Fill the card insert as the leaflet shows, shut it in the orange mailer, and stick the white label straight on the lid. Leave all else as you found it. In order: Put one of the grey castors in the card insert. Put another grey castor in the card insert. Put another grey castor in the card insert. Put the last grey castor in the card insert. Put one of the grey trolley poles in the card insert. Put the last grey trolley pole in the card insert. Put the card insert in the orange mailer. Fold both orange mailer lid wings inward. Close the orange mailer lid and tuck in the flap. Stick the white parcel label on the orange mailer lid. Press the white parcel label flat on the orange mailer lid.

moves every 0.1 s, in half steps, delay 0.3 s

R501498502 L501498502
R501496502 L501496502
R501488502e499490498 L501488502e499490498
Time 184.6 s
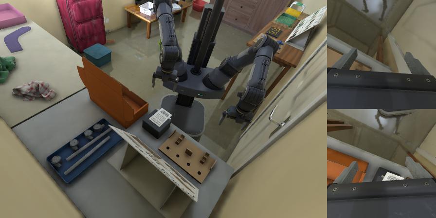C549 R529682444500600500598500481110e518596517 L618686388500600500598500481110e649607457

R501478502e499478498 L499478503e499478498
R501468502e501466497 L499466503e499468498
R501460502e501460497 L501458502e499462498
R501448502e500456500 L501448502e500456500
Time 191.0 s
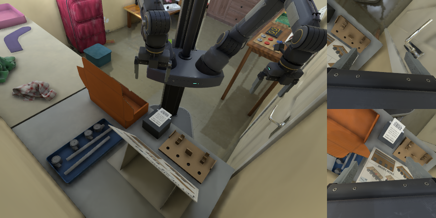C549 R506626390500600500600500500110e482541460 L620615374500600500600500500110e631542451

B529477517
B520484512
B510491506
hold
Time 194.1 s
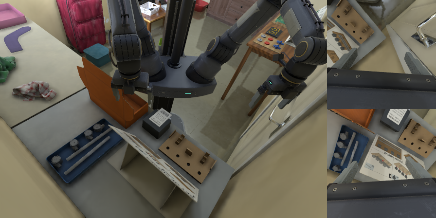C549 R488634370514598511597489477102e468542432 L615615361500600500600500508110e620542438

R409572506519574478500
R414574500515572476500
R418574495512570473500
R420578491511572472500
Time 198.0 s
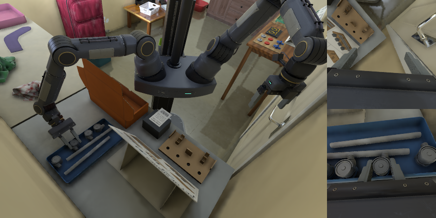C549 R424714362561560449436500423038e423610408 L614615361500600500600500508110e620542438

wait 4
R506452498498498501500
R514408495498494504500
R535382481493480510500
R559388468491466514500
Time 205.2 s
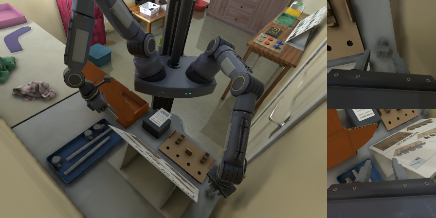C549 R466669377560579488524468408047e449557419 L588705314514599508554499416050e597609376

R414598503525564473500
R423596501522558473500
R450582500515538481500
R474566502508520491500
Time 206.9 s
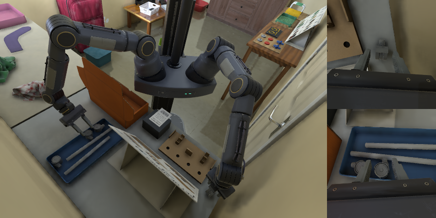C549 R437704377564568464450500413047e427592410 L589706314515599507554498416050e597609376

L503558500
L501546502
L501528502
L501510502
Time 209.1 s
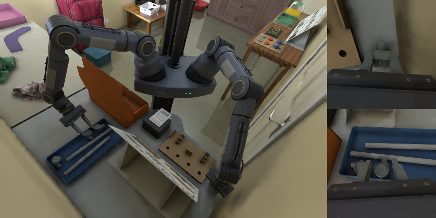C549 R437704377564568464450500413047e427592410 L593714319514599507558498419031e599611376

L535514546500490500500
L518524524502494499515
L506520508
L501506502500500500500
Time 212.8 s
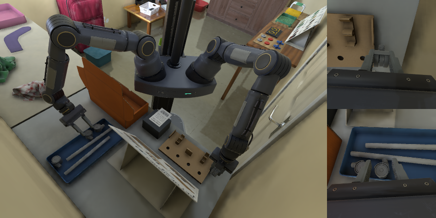C549 R437704377564568464450500413047e427592410 L591706334489598481575496434031e616584386

L461516505481498525500
L481518505491500512500
hold
hold
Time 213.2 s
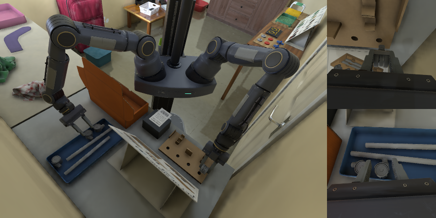C549 R437704377564568464450500413047e427592410 L578705335467585459577499436031e622585388

hold
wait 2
L503500500
hold
hold
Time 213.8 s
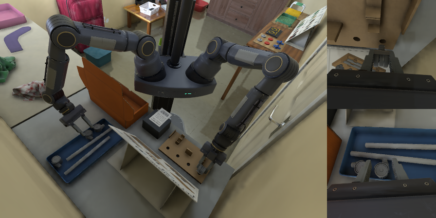C549 R437704377564568464450500413047e427592410 L577707335464583457577500436031e624589387

hold
L501502502498500501500
L502504503497500502500
L505508504497500502500
L506508505497500502500
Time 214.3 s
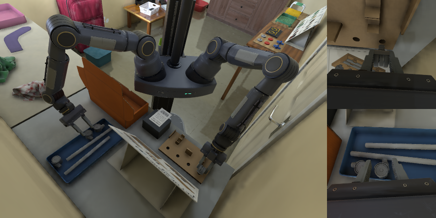C549 R437704377564568464450500413047e427592410 L577707335464583456577500436031e624589387

L504508505
L502508503498500501500
L500506500497500502500
L499502498495500506500
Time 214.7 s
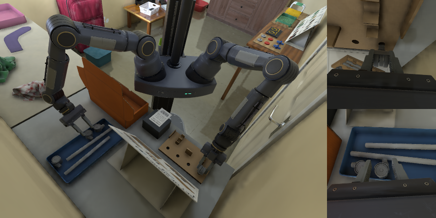C549 R437704377564568464450500413047e427592410 L578709336463581455577500436031e626591387

L500500500490500510500
L504504502487500513500
L504506505485500514500
L504506505484500512500
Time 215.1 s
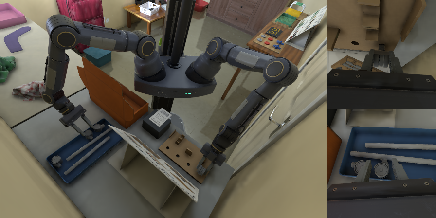C549 R437704377564568464450500413047e427592410 L578710335460578452577500436031e629594387

L502506506486500511500
L504506505488500511500
L505506504490500510500
L504506502490500507500
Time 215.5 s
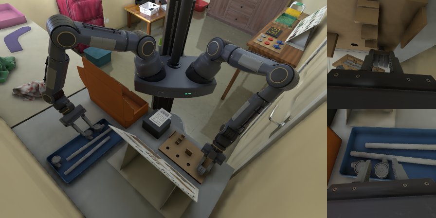C549 R437704377564568464450500413047e427592410 L578711336454569444577500436031e636602388

L504506505492500506515
hold
L501500502
hold
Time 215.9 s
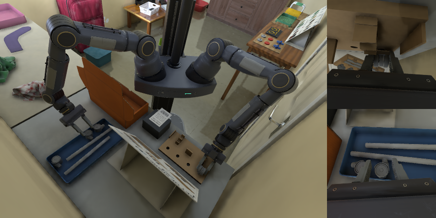C549 R437704377564568464450500413047e427592410 L578713336450563440577500436031e641608390

hold
hold
hold
hold
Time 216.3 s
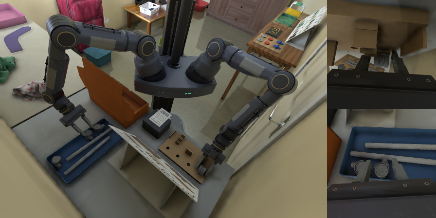C549 R437704377564568464450500413047e427592410 L578713336450562439577500436046e642608390

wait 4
R501522502 L505454506
R504544502500502500500 L511408512504498499500
R502554503 L525380516518492494500
R501544502498500501460 L535382523534486489500
R501528502498500501460 L546378528543480484500
R501510502500500500460 L551378531547476482500
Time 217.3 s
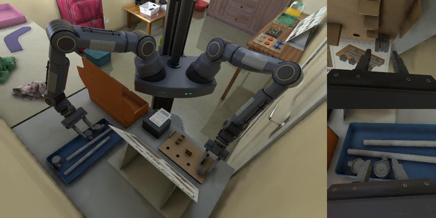C549 R437711377564568463450501414047e425598409 L581699338452566442579502438046e642592395

L554380532545472483500
R501500502501500502490 L555380533542470483500
R501500502501500502490 L557380535541468484500
R501500502500500500490 L556378538539464485500
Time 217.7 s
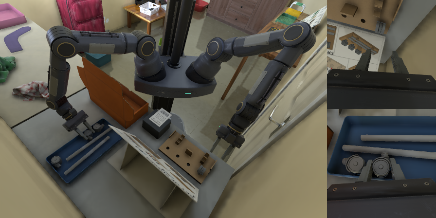C549 R437715377564568463450500413038e424602409 L590674344469585459588510454046e636564412

L558376539536462485500
L558378539533464485500
L558380539531466484500
L556386538529468485500
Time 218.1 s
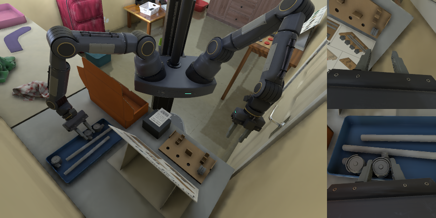C549 R437715377564568463450500413038e424602409 L602649352486596478597510480046e629550428

L547404532524474489500
L538426524518480491500
L523458513511488494500
L509484506
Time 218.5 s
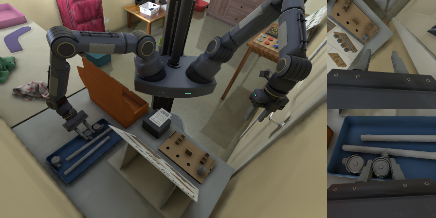C549 R437715377564568463450500413038e424602409 L612626359497600495600503502046e626545436

hold
hold
R504456502500498503500
R512410503498492504500
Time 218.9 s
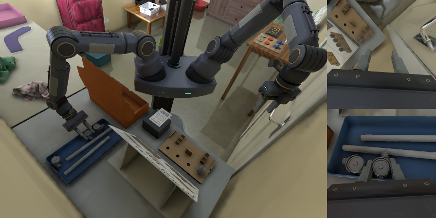C549 R437715377564568463450500413038e424602409 L614621361500600500600500508046e625545436

R536384505492472509500
R563384507487450513500
R579388508482438516500
R586392507479434516500
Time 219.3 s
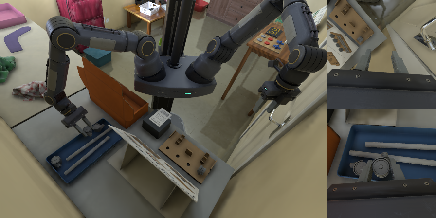C549 R440701378564569467457496410038e429587410 L614621361500600500600500508046e625545436

R594396504478430517500
R597404499476428518500
R604412491475426519500
R608424483473428521500
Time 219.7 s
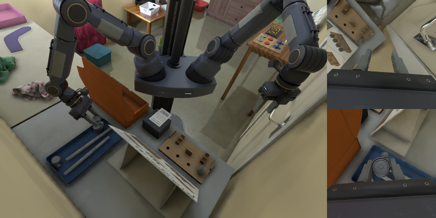C549 R457679379566574486502480402038e442566413 L614621361500600500600500508046e625545436

R613440474472432519500
R619454465470434520500
R620472456467436520500
R620488449465440519500
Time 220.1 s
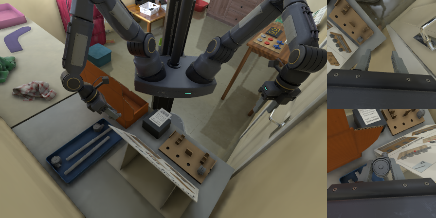C549 R478664376558582503551467421038e456552419 L614621361500600500600500508046e625545436

R617506446463444518500
R619520442459446516500
R618534440458446514500
R612544442460448513500
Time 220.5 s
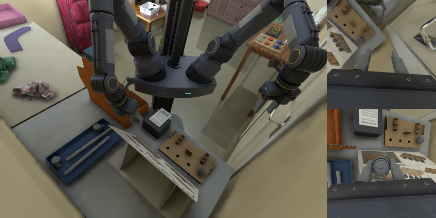C549 R503661367544590505583461460038e465550415 L615621361500600500600500508046e625545436

R612556445460446513500
R605562450460448513500
R602570455460448513500
R600576456460446513500
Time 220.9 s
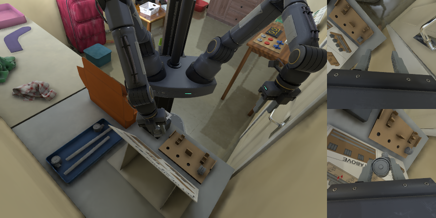C549 R527670355536593494593465506038e477555401 L615621361500600500600500508046e625545437

R600586459460444513500
R593586464461446512500
R587586469466448511500
R576582475470456510500
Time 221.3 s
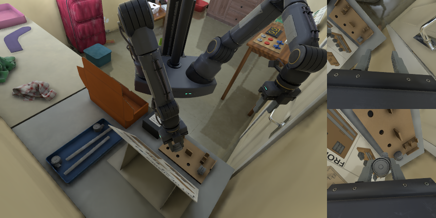C549 R549685347533592481585480549038e498566387 L615621361500600500600500508046e625545437

R545572483478472507500
R520562493488486504500
R500538497496496501500
hold
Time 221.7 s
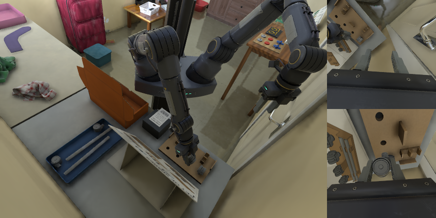C549 R565702342535590472565498576038e517580381 L615621361500600500600500508046e625545437

hold
hold
hold
hold
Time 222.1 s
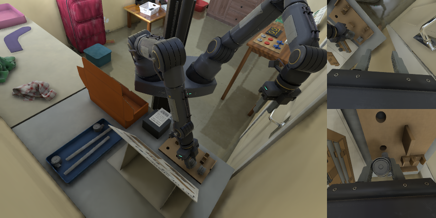C549 R566707342535589471564500577038e519584380 L615621361500600500600500508046e625545437

R496500501
R494500502
hold
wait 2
R498500501
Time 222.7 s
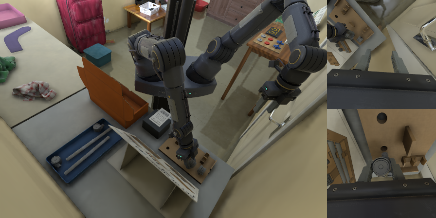C549 R565707342535589471564500577038e519584380 L615621361500600500600500508046e625545437

R496506501
R494510502
R495510504502502499500
R497508502
R498508501
